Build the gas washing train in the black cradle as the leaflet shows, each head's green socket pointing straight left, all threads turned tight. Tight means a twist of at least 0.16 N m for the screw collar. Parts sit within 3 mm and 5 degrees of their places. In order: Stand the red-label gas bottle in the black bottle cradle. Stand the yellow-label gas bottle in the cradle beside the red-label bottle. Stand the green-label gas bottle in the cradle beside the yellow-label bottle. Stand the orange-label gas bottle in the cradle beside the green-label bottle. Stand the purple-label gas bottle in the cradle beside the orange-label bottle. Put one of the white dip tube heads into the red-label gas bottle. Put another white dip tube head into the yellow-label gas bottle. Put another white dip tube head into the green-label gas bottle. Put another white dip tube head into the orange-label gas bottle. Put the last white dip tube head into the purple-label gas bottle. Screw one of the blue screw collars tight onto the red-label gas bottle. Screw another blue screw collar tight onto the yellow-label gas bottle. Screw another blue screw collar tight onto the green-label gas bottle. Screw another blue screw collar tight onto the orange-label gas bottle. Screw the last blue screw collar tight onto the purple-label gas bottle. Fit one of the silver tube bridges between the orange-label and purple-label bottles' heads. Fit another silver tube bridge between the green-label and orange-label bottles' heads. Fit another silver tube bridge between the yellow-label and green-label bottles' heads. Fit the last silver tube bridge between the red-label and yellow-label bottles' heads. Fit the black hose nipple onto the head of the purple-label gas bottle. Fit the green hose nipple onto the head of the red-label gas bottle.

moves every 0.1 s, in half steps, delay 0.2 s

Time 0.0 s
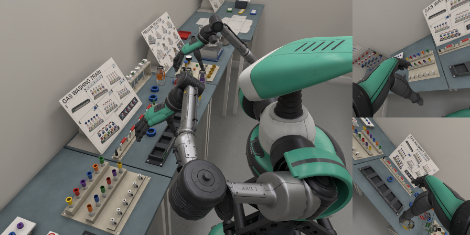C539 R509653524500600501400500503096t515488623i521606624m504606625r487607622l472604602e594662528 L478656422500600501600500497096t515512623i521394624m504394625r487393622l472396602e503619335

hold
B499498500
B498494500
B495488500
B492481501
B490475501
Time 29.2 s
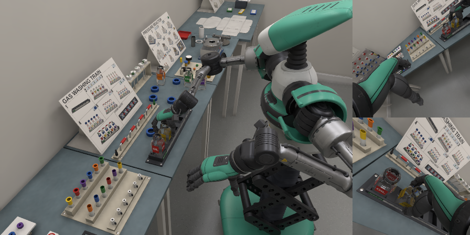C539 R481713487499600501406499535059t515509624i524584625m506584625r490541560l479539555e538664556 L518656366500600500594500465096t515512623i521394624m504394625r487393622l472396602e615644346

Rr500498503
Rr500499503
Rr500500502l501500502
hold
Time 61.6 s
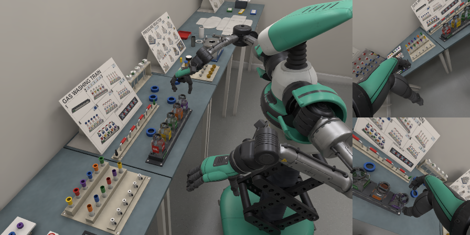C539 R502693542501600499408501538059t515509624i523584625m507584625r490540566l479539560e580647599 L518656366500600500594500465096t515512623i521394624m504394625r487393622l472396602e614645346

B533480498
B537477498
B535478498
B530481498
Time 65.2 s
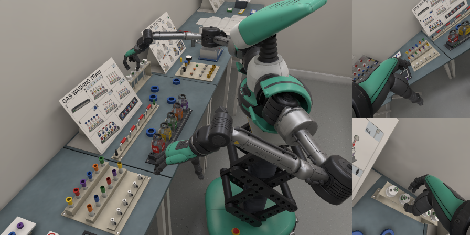C539 R433696607500600500407500536041t515519624i523575625m506575625r490540566l479539560e541650603 L496656380500600500593500464096t515512623i521394624m504394625r487393622l472396602e592645360

R500522500t500502500i500499500m500499500
R500516500t500507499i500496499m500496499r500500498l500500499
Rt500501500i500499500m500499500r501500500l501500500
Rt500505500i500497500m500497500r500500499l501500499
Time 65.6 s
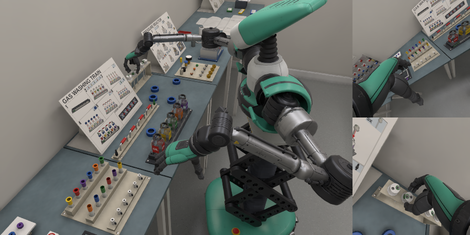C539 R433701607500600500406500535037t515522624i523574625m506574625r490540566l478539560e541651603 L496656381500600500593500464096t515512623i521394624m504394625r487393622l472396602e592645360

Rt500499501i500500501m500499501r500500501l500500501
Rt500503500i500496500m500496500
Rt500503500i500496500m500496500
Rt500504500i500495500m500495500
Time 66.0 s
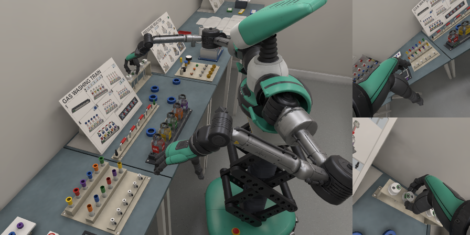C539 R433701607500600500406500535030t515525624i523571625m506570625r490540566l478539559e541651603 L496656381500600500593500464096t515512623i521394624m504394625r487393622l472396602e592645360

Rt500501500i500496500m500496500
Rt500502500i500499500m500499500
Rt500508498i500498499m500498499r500500498l501500498
Rt501514496i499496498m500496498r500500497
Rt501514496i499494498m500495498l501500497
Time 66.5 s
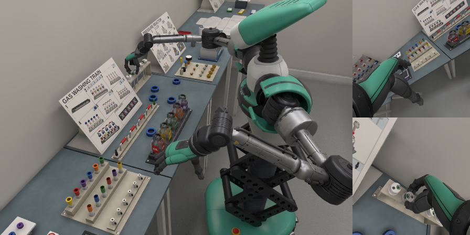C539 R433701607500600500406500535026t515526625i524567626m506567625r490540566l478539560e541651603 L496656381500600500593500464096t515512623i521394624m504394625r487393622l472396602e592645360

Rt501514496i499493498m499493497r500500497
Rt501513497r500500497l501500497
hold
Ri499493499r500500497l500500498
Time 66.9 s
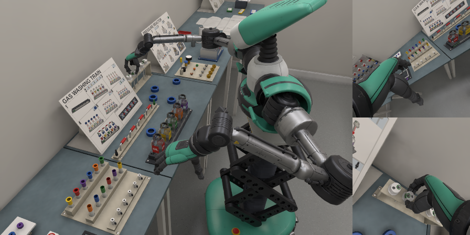C539 R433701607500600500406500535023t515529624i523567625m506567625r490540562l479539557e541651603 L496656381500600500593500464096t515512623i521394624m504394625r487393622l472396602e592645360

Rm500494498l500500498
R500484500
R500458500r500501498l500501498
R500424500
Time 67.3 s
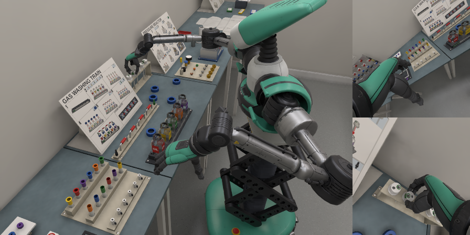C539 R433701607500600500406500535023t515529624i523567625m506567625r490540559l479539554e541651603 L496656381500600500593500464096t515512623i521394624m504394625r487393622l472396602e592645360

R502400500
R501386498t501513496r499501499l500501499
R501382496500502500500e488458493
R507404471500504500500
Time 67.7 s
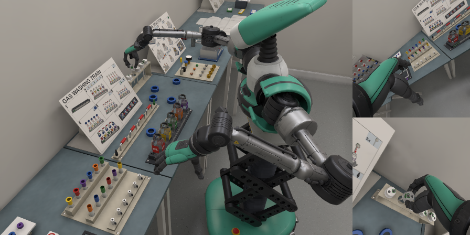C539 R433685607499600501406499535023t515529624i523567625m506567625r491541558l479540552e540646603 L496656381500600500593500464096t515512623i521394624m504394625r487393622l472396602e592645360

R521442433500506500500r500501499l500501499
R529478400500508498500
R532492389500508498500
R531496385500508498500
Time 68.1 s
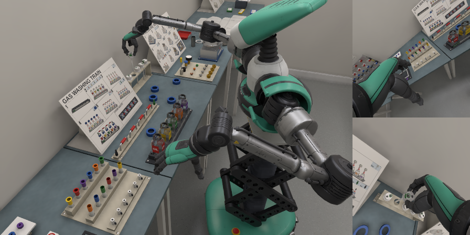C539 R436669599499600501408499538023t515529624i523567625m506567625r490542557l478542551e540642603 L496656381500600500593500464096t515512623i521394624m504394625r487393622l472396602e592644360

R533500385500508500500e490496494
R533498385500508500500e483494488
R534498387500506498500e477494483
R532496387500506498500
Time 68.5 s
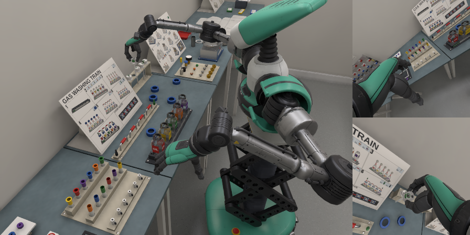C539 R442669576499600501410499544023t515529624i523567625m506567625r490542556l478542551e539642602 L496656381500600500593500464096t515512623i521394624m504394625r487393622l472396602e592645360

R534498387500508498500
R534498387500508498500
R532498387500508498500
R532498387500506500500e452488448
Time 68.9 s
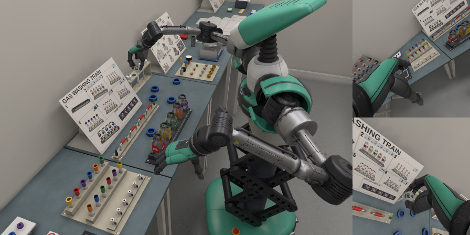C539 R449668553500600501412499548023t515529624i523567625m506567625r490542556l478542551e532641596 L496656381500600500593500464096t515512623i521394624m504394625r487393622l472396602e592645360

R533496385500506500500
R534496387500508500500
R534498387498508499500e457472434
R534498387498508499500e461448427
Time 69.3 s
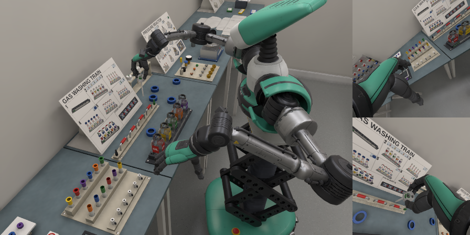C539 R456668531499600501415499552023t515529624i523567625m506567625r490542556l478542551e522640585 L496656381500600500593500464096t515512623i521394624m504394625r487393622l472396602e592644360

R534494387500508500500e469432423
R534496387500506500500e475426414
R534494387500506500500e481426408
R534494387500508498500t500513497i499492498m501494499r500501499e491426397
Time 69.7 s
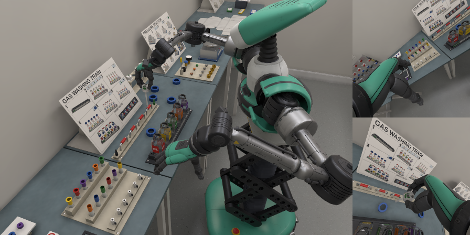C539 R463668508500600501418499557023t515529624i523567625m506567625r490542556l478542551e515628569 L496656381500600500593500464096t515512623i521394624m504394625r487393622l472396602e592645360

R534494387500508500500e498434393
R532498389498508500500e500458393
R532498389498506500500e500482393
R527508411498506499500e505488412
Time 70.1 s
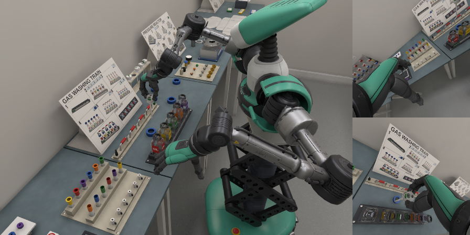C539 R469667485500600501421499562023t515529624i523567625m507567626r490543556l478542551e514615548 L496656381500600500593500464096t515512623i521394624m504394625r487393622l472396602e592644360

R516522449500504500500e505494445
R506530484e501502477
Re500502498
R499504502498500500500
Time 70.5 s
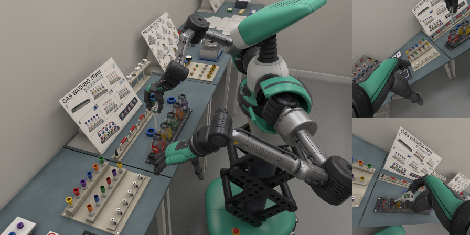C539 R474670470500600501424500565023t514528624i523567625m507567626r490543555l478542551e515614535 L496656380500600500593500464096t515512623i521394624m504394625r487393622l472396602e592645360

hold
hold
hold
hold
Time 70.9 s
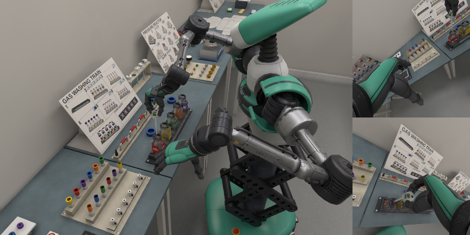C539 R474672470500600500424500565023t514528624i523567625m507567626r490543555l478542551e515614536 L496656381500600500593500464096t515512623i521394624m504394625r487393622l472396602e592644360

hold
hold
R501522498502500500500t502513496i499493498m499493497
R501548494e487534491
R499578488502502500500e476572487 Le500498500
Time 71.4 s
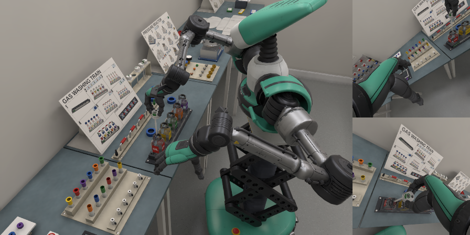C539 R474673470500600500424500565023t515528624i523567625m507567626r490543555l478542551e515615535 L496656381500600500593500464096t515512623i521394624m504394625r487393622l472396602e592644360

R497592486502504500500e474596486
R498588490e480594493
R498568499500502502500e487572499
R500546500e494548501
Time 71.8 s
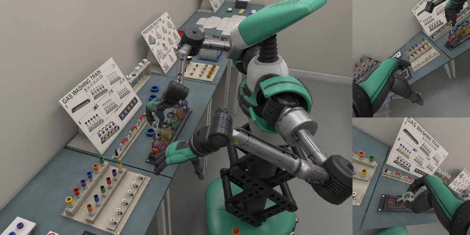C539 R473689468501600502425499566023t515528624i523567625m506566625r490543555l478542551e510631533 L496657380500600500593500464096t515512623i521394624m504394625r487393622l472396602e592644360

R502534501t501510498i499495499m500496499e497536503
R502518500t500504500i500498500m500499500e499518502
Rt500499500i500501500m500501500e500506500
Rt500499500i500501500m500501500
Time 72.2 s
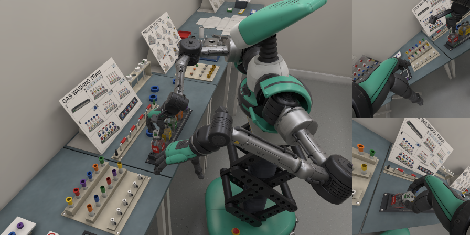C539 R473697468500600502425499566024t515528624i523567625m506567625r490543555l478542551e509639533 L496656381500600500593500464096t515512623i521394624m504394625r487393622l472396602e592644360

Rt500498500i500502500m500502500
Rt500498500i500503500m500502500
Rt500494500i500506500m500506500r500499501l500499501
Rt500494500r500499502
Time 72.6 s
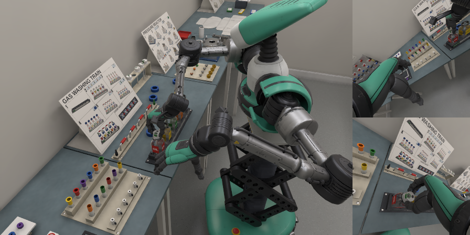C539 R473697468500600502425499566028t515526625i523569626m506569625r490543555l478542551e509638533 L496656380500600500593500464096t515512623i521394624m504394625r487393622l472396602e592644360

Rr500499505l501498505
Rr500499504l501499503
Rr500499507l501498506
hold
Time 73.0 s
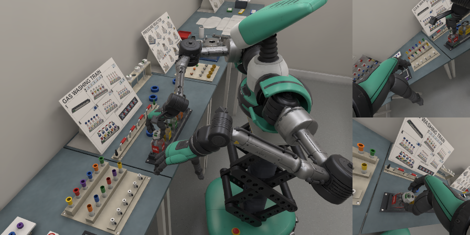C539 R473697468500600502425499566039t515520624i523574626m506574625r490541560l478540554e509638533 L496656380500600500593500464096t515512623i521394624m504394625r487393622l472396602e592644360

Rr500499505l500499504
Rr500500502
hold
hold
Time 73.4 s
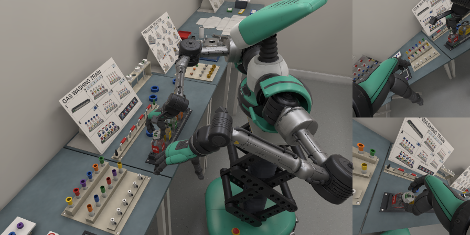C539 R473697468500600502425499566039t515520625i523574626m506574625r490540566l478539559e509638533 L496656380500600500593500464096t515512623i521394624m504394625r487393622l472396602e592644360

Rt500505500i500495500m500495500
hold
Rt500505500i500495500m500495500
Rt500505500i500494500m500495500
Rt500504500i500495500m500495500
Rt500504500i500494500m500495500
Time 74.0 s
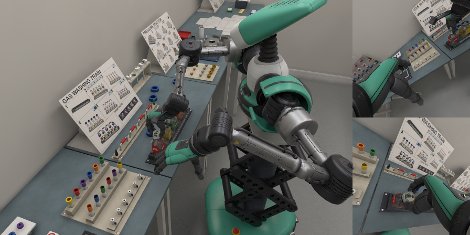C539 R473697468500600502425499566029t515525624i523569626m506569625r490540566l478539559e509638533 L496656380500600500593500464096t515512623i521394624m504394625r487393622l472396602e592644360

Rt500503499i500498499m500499499
Rt501509497i500496498m500497498r500500499l501501499
Rt501515496i499495498m500495498r500500497l501500497
Ri499493498m500494498
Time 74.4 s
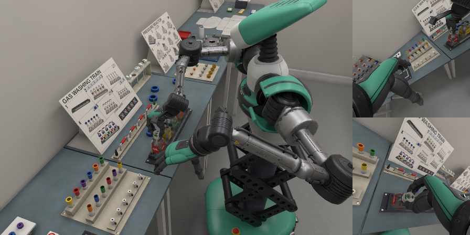C539 R473697468500600502425499566025t515526625i524566626m506566625r490540566l478539559e509638533 L496656381500600500593500464096t515512623i521394624m504394625r487393622l472396602e592644360

R500500500500498500500r500500497l501500497
R500498500500494500500m500493497r500500497l501501498
R500498502500492500500t501507499i499496499m500496499r500500499l500500499
Rt501500500i500501500m500500501r500500501l500500501
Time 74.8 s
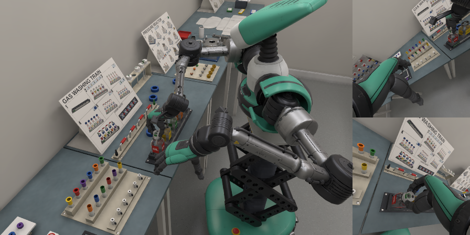C539 R473697468500600502424499565023t515528624i524566625m506567625r490540562l479539556e509638533 L496656380500600500593500464096t515512623i521394624m504394625r487393622l472396602e592644360

Rt500499500m500501500r500500502
Rt500499500i500502500m500502500
Rt500498500i500502500m500503500
Rt500498500i500503500m500503500
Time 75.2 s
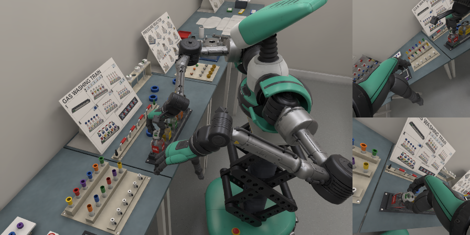C539 R473697468500600502423499563026t515526624i524567625m506568626r491540563l479539556e509638534 L496656380500600500593500464096t515512623i521394624m504394625r487393622l472396602e592644360

R500500500t500494500i500506500m500506500r500500501l500500501
Rr500500502l500500502
hold
Rr500500502l500500502
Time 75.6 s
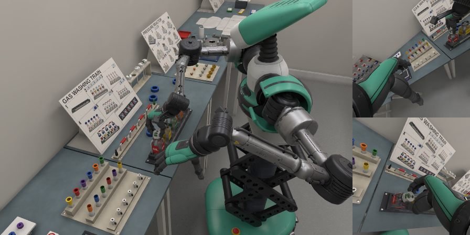C539 R473697468500600502423499563035t515522624i524572625m506572626r491540563l479539557e509638534 L496656380500600500593500464096t515512623i521394624m504394625r487393622l472396602e592644360

hold
hold
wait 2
R499472504500496500500t500499500i500501500m500501500
R498446515500490500500
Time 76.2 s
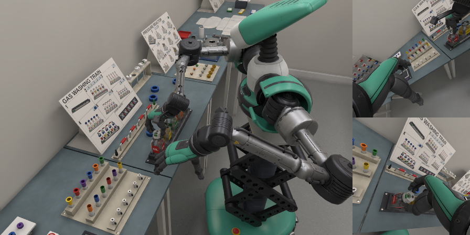C539 R473697468500600502423499563039t515520624i524574625m506575626r491540566l479539559e509638534 L496656380500600500593500464096t515512623i521394624m504394625r487393622l472396602e592644360

R491436548500484500500
R487448580500480498500t500499500
R481470606500478498500e510474617
R477490615500480500500
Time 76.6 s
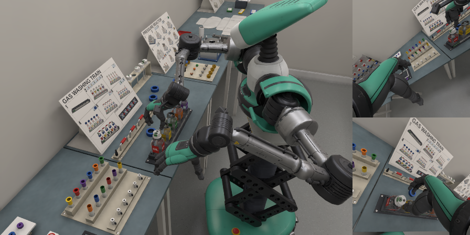C539 R472687476500600502417499555041t515519624i524575625m506576626r491540566l479539559e509633545 L496656380500600500593500464096t515512623i521394624m504394625r487393622l472396602e592644360

R478502619500482500500
R477504617500482500500
R479504616500480500500e550502618
R478504619500480500500
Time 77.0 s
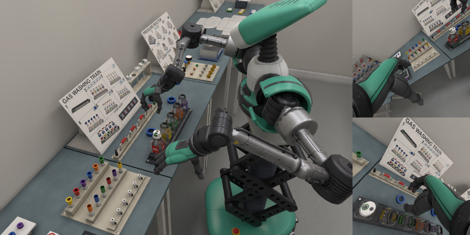C539 R467686499500600501410499543042t515518624i524575625m506576626r491540566l479539559e515632570 L496656381500600500593500464096t515512623i521394624m504394625r487393622l472396602e592644360

R478504619500480500500
R478506619500482498500
R479506616500482500500e572510581
R479504616500482500500
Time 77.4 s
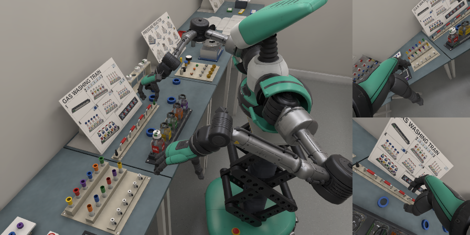C539 R463687523500600501405500530042t515518624i524575625m506576626r491540566l479539559e527634591 L496656381500600500593500464096t515512623i521394624m504394625r487393622l472396602e592644360

R479504616500480500500
R478504619500480500500
R478504619500482500500
R480504618500482500500
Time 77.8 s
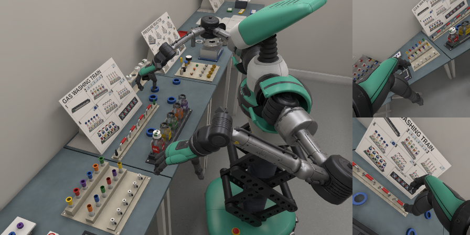C539 R459688546500600500401500517042t515518624i524575625m506576626r491540566l479539559e542637604 L496656380500600500593500464096t515512623i521394624m504394625r487393622l472396602e592644360

R479502616500480500500e557506529
R479504616500480500500
R479504616500480500500
R479506616500482500500
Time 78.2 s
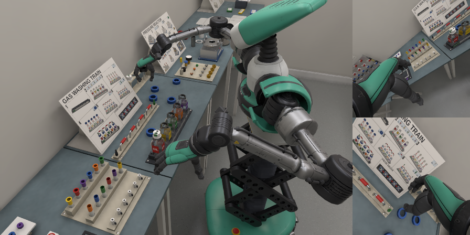C539 R454688569500600500400500504042t515518624i524575625m506576626r491540566l479539559e553639610 L496656381500600500593500464096t515512623i521394624m504394625r487393622l472396602e592644360

R477504617500482502500
R479504616500480502500
R479504616500480500500
R479504614500480500500
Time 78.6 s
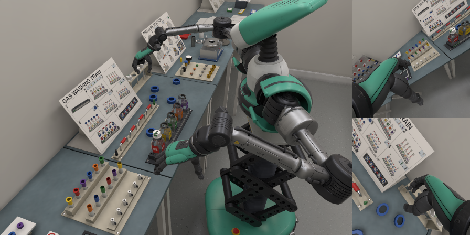C539 R450690593500600500400500491042t515518624i524575625m506576626r491540566l479539559e557641611 L496656381500600500593500464096t515512623i521394624m504394625r487393622l472396602e592644360

R479504614502480500500e466500486
R481504614502480501500e454500480
R482502601502482501500e446502474
R485502588500486502500
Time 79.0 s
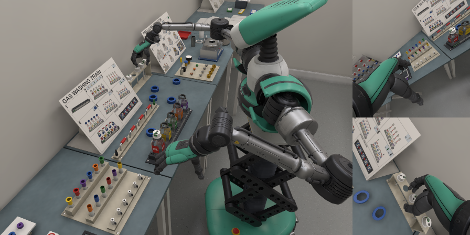C539 R445691616501600500403500478042t515518624i524575625m506576626r491540566l479539559e550641609 L496656381500600500593500464096t515512623i521394624m504394625r487393622l472396602e592644360

R487508573502488500500
R492522549502490500500
R497534523502492500500
R500526510
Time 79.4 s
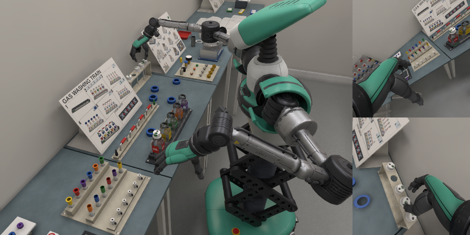C539 R442693630500600500405500469042t515518624i524575625m506576626r491540566l479539559e537643601 L496656381500600500593500464096t515512623i521394624m504394625r487393622l472396602e592644360

hold
hold
hold
hold
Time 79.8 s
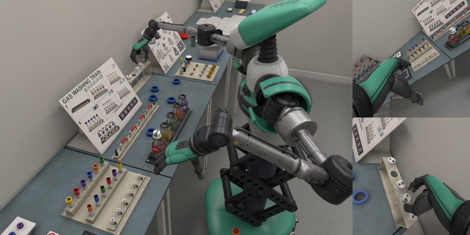C539 R442696632500600500406500467042t515518624i524575625m506576626r491540566l479539559e535645599 L496656381500600500593500464096t515512623i521394624m504394625r487393622l472396602e592644360

R500512500t500503500i500497500m500497500
R499522502500502502500t500505499i500498500m500497499
R500526502t500502500m500498500
R500522502t500504500i500498500m500498500
R500514500t501507499i499496499m500496499r499500498l500500498
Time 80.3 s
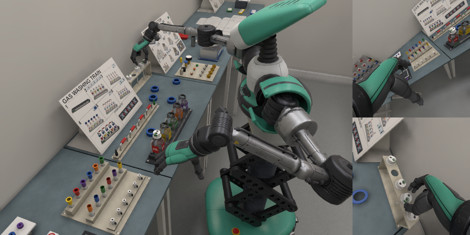C539 R442699632500600500405500468036t515522624i524573625m506573625r491540566l479539559e535646599 L496656381500600500593500464096t515512623i521394624m504394625r487393622l472396602e592644360

Rt500499500i500499500m500499500r499500500l500500501
Rt500497500i500501500m500501500l500500501
Rt499497501i500499501m500498501
Rt500499500i500496500m500495500
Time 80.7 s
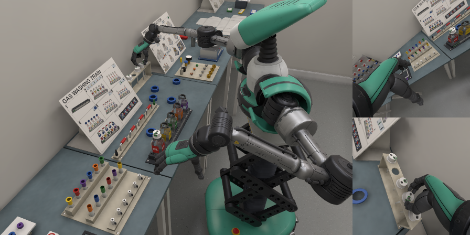C539 R442701632500600500405500468033t515523624i524571625m506571625r490540565l478539559e535647599 L496656381500600500593500464096t515512623i521394624m504394625r487393622l472396602e592644360

hold
Ri500495500m500495500
Ri500495500m500495500
Rm500495500
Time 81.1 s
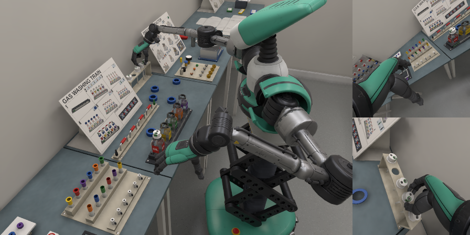C539 R442701632500600500405500468029t515522624i524567625m506566625r490540566l478539560e535647599 L496656381500600500593500464096t515512623i521394624m504394625r487393622l472396602e592644360

Ri500495500m500495500
Rt500504500i500498499m500498499l501500499
Rt501509499i499497499m500497498r500500498l501500498
Rt501514497i499495498m500495497r500500497l501500497
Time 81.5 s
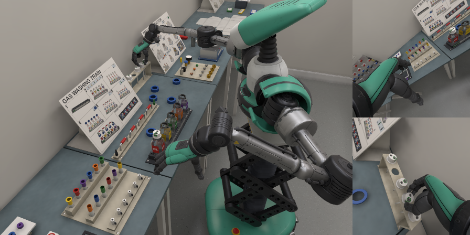C539 R442701632499600500405500468026t515522624i524563626m506563626r490540566l479539560e535647599 L496656380500600500593500464096t515512623i521394624m504394625r487393622l472396602e592644360

Ri499494498
Rt501513497i499492498m500492497r500500497l501500497
Rt500510498i499493498m500493498r500500497
Rt500508498m500494498l500500498
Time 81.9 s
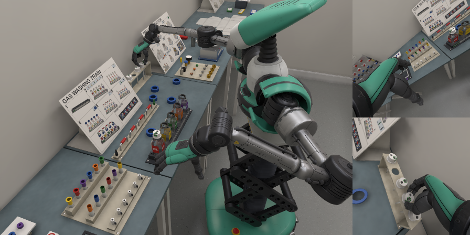C539 R442701632500600500405500468023t515525624i524564625m506563625r490540563l479539557e535647599 L496656381500600500593500464096t515512623i521394624m504394625r487393622l472396602e592644360

Rr500501497l500500498
Ri499494499l500500498
R502486501r500501497l500501498
R502460501
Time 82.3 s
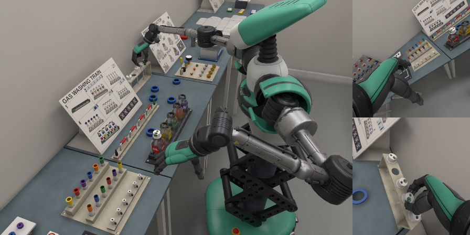C539 R442701632500600500405500468024t515524624i524563625m506562625r490541559l479539554e535647599 L496656381500600500593500464096t515512623i521394624m504394625r487393622l472396602e592644360

R502426501
R500400498m500495498r500501498l500501498
R500386498500502500500t501511498
R500382498500508498500t501512498i499494498r500501499l500501499
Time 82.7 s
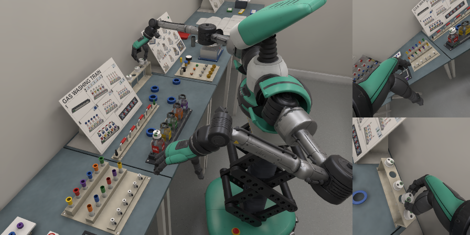C539 R442689632499600500405500468024t515524624i524563626m506562625r490541557l478541552e536642600 L496656381500600500593500464096t515512623i521394624m504394625r487393622l472396602e592644360

R502398491500516498500t501514497m499494498r500502499e520452507
R506426474500522500500i499493498
R513454462500526500500t501514497
R516466447500530500500
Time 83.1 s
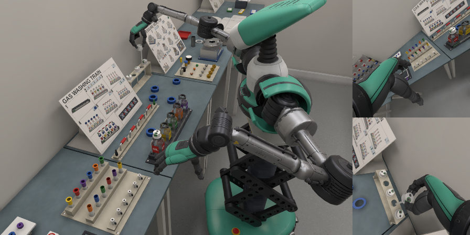C539 R442669630500600501403500477023t515524624i524563625m506562625r490543556l478542551e539633601 L496657380500600500593500464096t515512623i521394624m504394625r487393622l472396602e592645360

R522482422500536500500
R526494397498542500500
R529500386498544500500
R529500384498542499500
